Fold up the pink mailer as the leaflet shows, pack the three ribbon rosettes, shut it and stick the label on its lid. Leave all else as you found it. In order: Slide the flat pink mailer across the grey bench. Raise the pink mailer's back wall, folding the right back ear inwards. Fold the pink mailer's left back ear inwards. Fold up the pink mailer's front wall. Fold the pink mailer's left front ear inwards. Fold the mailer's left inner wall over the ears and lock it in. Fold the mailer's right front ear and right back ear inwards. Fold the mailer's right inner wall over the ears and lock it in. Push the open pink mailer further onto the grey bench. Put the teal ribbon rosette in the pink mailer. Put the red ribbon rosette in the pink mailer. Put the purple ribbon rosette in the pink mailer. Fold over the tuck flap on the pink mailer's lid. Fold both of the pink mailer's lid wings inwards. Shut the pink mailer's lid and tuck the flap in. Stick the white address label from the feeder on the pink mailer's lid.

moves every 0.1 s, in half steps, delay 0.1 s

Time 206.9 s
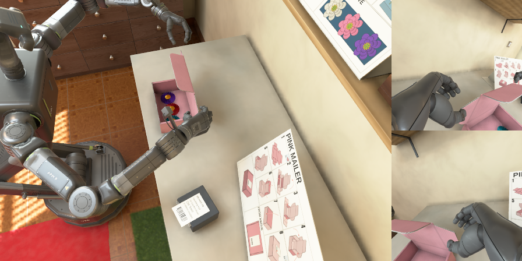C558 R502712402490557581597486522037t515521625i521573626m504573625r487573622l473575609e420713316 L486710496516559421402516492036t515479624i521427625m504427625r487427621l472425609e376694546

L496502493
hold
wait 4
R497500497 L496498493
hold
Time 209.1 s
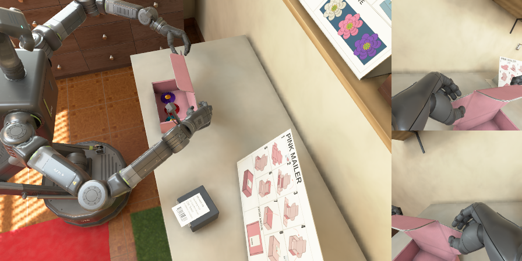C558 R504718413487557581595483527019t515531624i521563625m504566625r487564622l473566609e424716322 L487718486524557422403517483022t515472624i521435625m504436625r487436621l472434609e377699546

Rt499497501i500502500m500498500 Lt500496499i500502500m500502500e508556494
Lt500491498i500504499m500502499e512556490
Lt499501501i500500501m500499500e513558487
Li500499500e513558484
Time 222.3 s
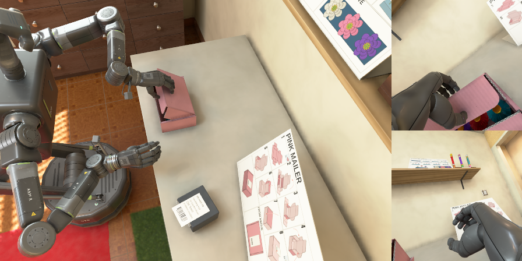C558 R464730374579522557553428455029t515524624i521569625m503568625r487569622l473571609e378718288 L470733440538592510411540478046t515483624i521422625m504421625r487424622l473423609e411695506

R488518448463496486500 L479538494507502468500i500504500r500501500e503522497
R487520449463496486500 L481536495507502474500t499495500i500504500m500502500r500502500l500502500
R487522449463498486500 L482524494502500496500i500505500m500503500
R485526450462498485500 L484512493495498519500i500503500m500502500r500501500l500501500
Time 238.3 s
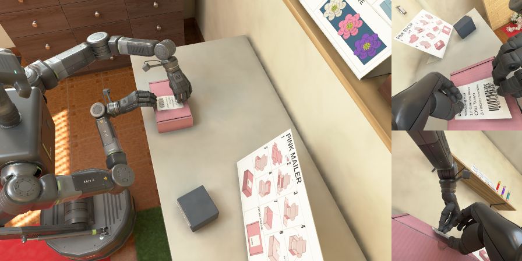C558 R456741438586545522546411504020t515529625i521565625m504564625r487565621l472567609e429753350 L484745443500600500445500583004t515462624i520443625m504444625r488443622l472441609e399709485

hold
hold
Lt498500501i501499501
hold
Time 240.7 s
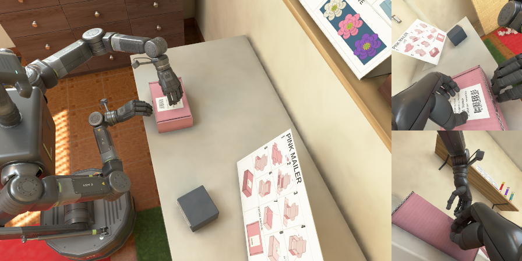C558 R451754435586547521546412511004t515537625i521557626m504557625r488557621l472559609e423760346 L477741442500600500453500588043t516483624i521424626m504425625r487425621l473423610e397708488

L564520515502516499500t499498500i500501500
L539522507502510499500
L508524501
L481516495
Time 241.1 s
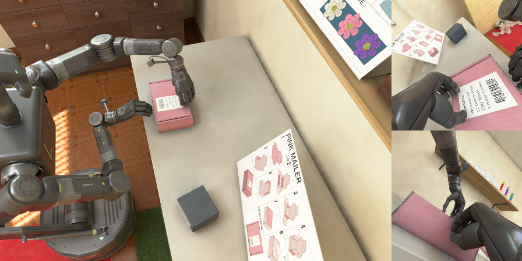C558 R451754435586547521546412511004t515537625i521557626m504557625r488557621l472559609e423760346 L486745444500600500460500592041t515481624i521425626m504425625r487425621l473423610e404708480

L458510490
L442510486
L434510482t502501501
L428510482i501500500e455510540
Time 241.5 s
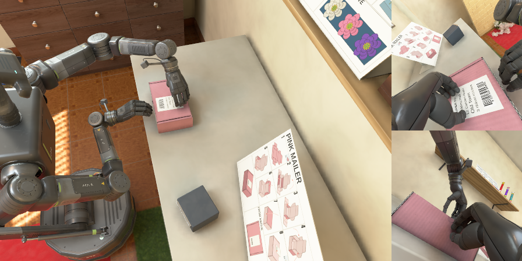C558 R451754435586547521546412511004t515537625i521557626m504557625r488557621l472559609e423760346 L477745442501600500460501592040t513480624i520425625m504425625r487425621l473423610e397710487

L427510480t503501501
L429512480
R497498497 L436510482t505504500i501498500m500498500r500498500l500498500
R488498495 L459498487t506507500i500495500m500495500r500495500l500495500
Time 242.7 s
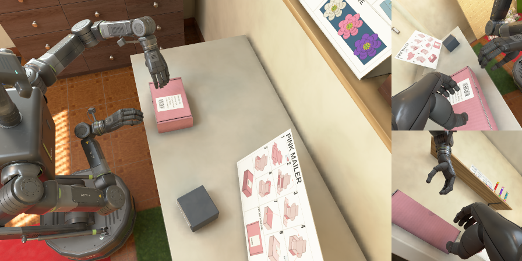C558 R440750419585548521546412511045t515517625i521577626m504577625r488577622l472579610e417770333 L459726460500600500460500592051t515486625i521420625m504420625r487420621l473418610e381703499

L478476606
L483482586
L487486563
L491492530e500492500
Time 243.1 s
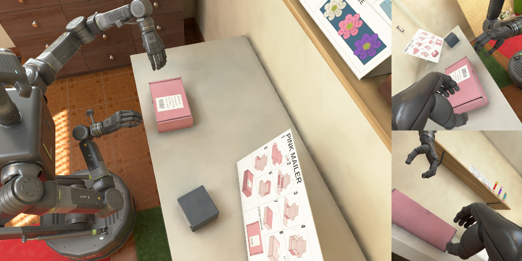C558 R440750418586547521546412511045t515516625i521577626m504577625r488578621l472580610e416770333 L455722479500600500460501592051t515486625i521420625m504420625r487420621l473418610e377702500

L495494509
hold
hold
hold
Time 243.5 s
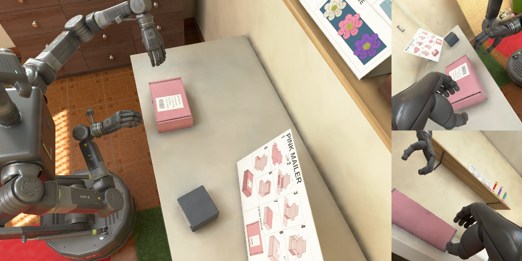C558 R440750417586547521546412511045t515516625i521577626m504577625r488578621l472580610e416770333 L455722480500600500460500592051t515486625i521420625m504420625r487420621l473418610e376700501

hold
hold
hold
hold
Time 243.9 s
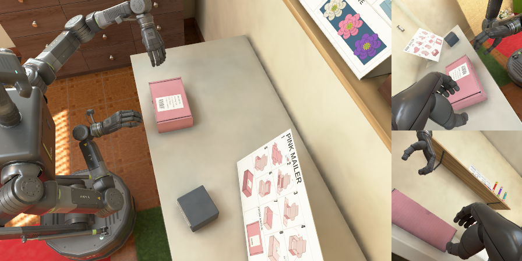C558 R440750417586547521546412511045t515516625i521577626m504577625r488578621l472580610e416770333 L455722480500600500460500592051t515486625i521420625m504420625r487420621l473418610e376700501

hold
hold
hold
hold
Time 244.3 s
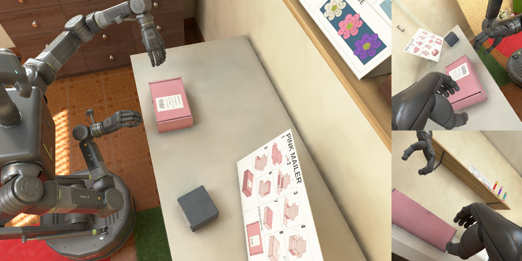C558 R440750417586547521546412511045t515516625i521577626m504577625r488578621l472580610e416770333 L455722480500600500460500592051t515486625i521420625m504420625r487420621l473418610e377700501

done
